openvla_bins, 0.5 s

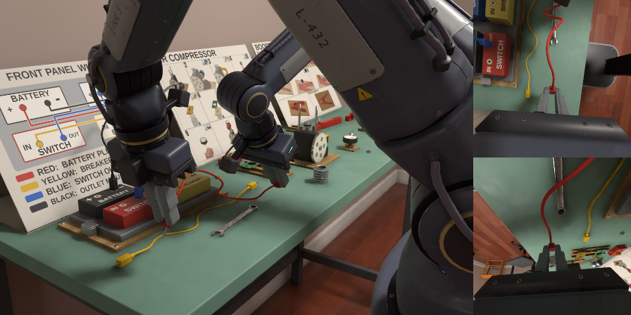R 83 42 919, 32 63 70, -80 -22 56, 11. L -102 81 673, 14 85 50, 83 17 -53, 11. Base. Camera 374, 0 -95 -30

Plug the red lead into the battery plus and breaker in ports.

93 112 124 80 127 181 0 95 112 152 152 121 113 0 128 128 128
